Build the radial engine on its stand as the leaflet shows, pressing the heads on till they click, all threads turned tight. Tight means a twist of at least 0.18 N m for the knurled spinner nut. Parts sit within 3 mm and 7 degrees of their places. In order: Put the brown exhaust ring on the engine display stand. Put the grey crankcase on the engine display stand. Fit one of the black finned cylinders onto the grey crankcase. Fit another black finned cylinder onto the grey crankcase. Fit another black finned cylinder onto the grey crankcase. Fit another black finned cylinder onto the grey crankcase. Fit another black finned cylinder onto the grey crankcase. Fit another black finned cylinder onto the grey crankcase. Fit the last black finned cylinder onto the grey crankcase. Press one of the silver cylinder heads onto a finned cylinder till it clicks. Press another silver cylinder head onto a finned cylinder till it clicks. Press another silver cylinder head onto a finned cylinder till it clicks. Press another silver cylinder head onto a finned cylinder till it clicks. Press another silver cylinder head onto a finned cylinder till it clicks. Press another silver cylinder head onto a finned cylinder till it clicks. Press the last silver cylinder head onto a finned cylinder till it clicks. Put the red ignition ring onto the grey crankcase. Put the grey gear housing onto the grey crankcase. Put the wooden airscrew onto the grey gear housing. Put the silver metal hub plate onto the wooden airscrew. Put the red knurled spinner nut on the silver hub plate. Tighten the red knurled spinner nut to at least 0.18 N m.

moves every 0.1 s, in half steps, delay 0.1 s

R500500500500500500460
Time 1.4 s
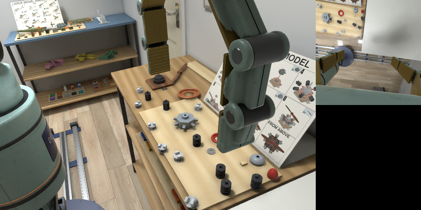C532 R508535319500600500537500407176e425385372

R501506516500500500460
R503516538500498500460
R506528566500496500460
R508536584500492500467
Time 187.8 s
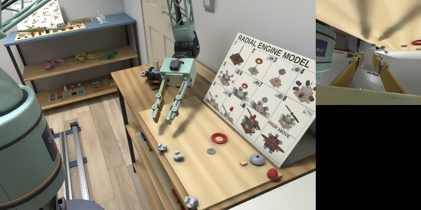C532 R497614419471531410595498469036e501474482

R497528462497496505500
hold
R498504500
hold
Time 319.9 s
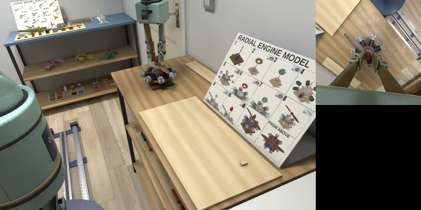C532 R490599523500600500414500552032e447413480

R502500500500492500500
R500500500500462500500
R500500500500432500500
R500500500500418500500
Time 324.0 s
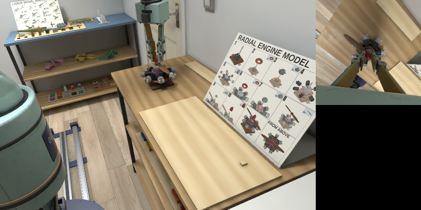C532 R490599523501600500574500433025e447413480

R498500500500584502500
R498500500500584502500
R498500500500584502500
R498500500500584500500
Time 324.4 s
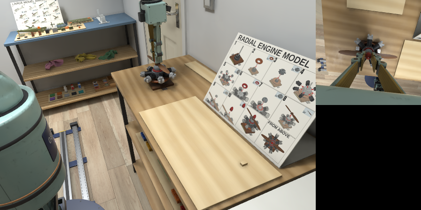C532 R490599523500600500522500402025e447413480

R498500500500584500500
R498500500500584500500
R498500500500584502500
R498500500500584502500
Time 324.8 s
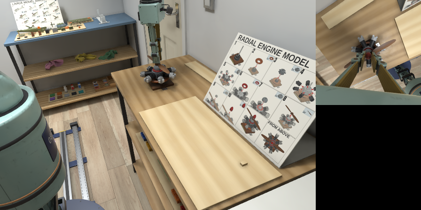C532 R490599523501600500462500408025e447413481

R498500500500584500500
R498500500500584500500
R498500500500584500500
R500500500500584500500
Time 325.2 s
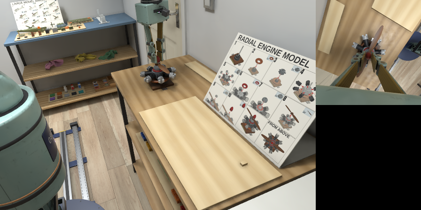C532 R490599523500600500416500446025e447413481

R500500498500584500500
R500500498500584500500
R498500498500584500500
R498500500500576500500
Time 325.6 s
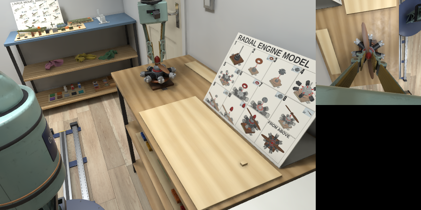C532 R490599523500600500400500505026e447413481

R498500500500548500500
hold
hold
R500500500500498500515
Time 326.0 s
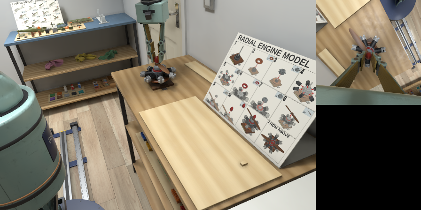C532 R490599523500600500406500534024e447413481

hold
hold
hold
hold
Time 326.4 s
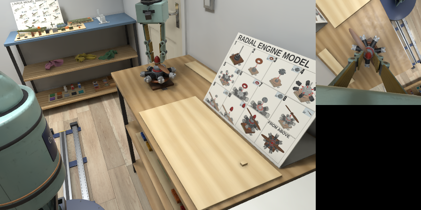C532 R490599523500600500406500533040e447413481

hold
R500500500500466500500
R500500500500432500500
R500500500500416500500
R500500500500416502500
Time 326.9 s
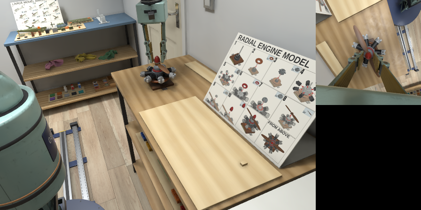C532 R490599523500600500400500501040e447413481

R500500500500416502500
R500500500500416500500
R498500500500416500500
R500500500500420500500
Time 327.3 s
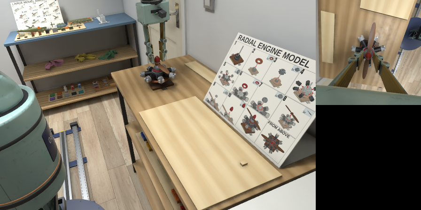C532 R490599523500600500418500443040e447413481

R500500500500448500500
R500500500
R500500500500498500500
hold
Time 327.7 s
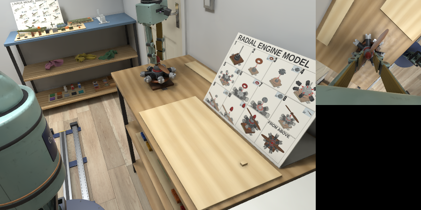C532 R490599523500600500440500420040e447413481

R500500500500500500482
hold
hold
hold
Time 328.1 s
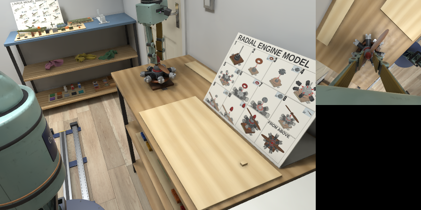C532 R490599523500600500440500420025e447413481

R500500500500504500500
R500500500500532500500
R500500500500564500496
R500500500500582500500
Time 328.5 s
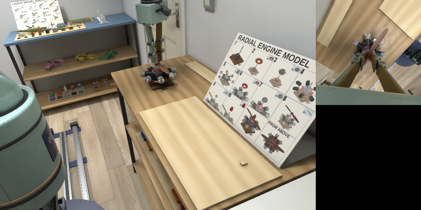C532 R490599523500600500428500430025e447413481

R500500500500588500500
R500500498500588500500
R500500498500582500500
R498500500500554500500
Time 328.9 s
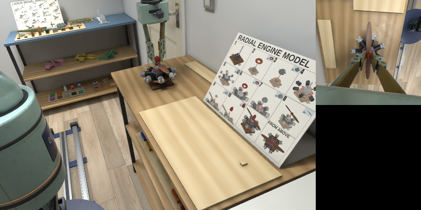C532 R490599523500600500401500486025e447413480

hold
hold
hold
R500500500500502500515
hold
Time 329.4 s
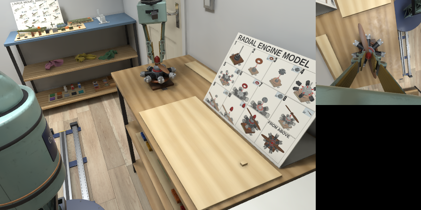C532 R490599523500600500400500502025e447413481

hold
hold
hold
hold
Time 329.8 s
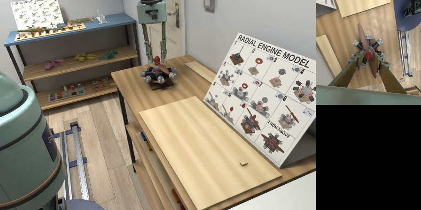C532 R490599523500600500400500502040e447413481

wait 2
R500480500500500500540
R498458500
R498432500
R500420498
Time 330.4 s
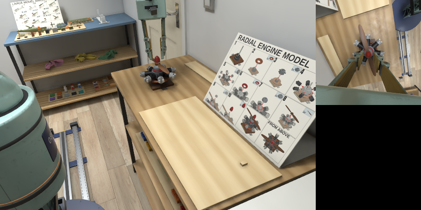C532 R490591523501600500400501502050e443408477

R495408493
R485404486
R478410482
R475424476
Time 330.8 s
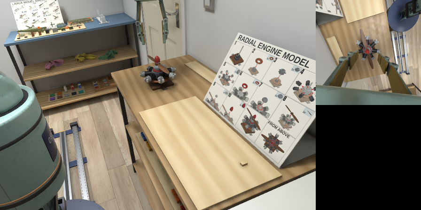C532 R488573521501600500400501502080e435400469

R478444478
R483462483
R492482491
R497494496
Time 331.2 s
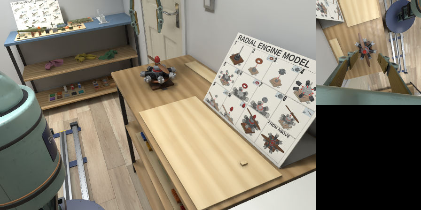C532 R483562517501600500400501502080e426392459

hold
hold
hold
hold
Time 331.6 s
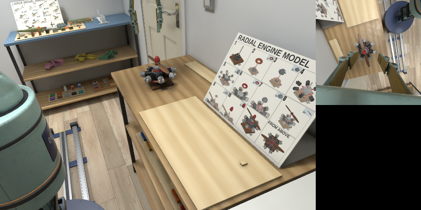C532 R483562517500600500400500502080e426392459

hold
hold
hold
hold
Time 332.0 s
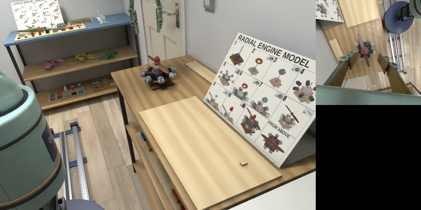C532 R483562517500600500400500502080e426392460

hold
hold
hold
hold
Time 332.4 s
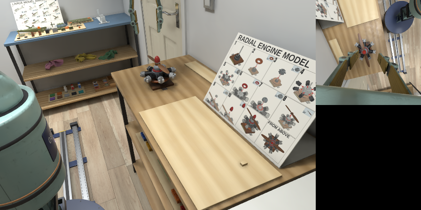C532 R483562517500600500400500502080e426392460

done
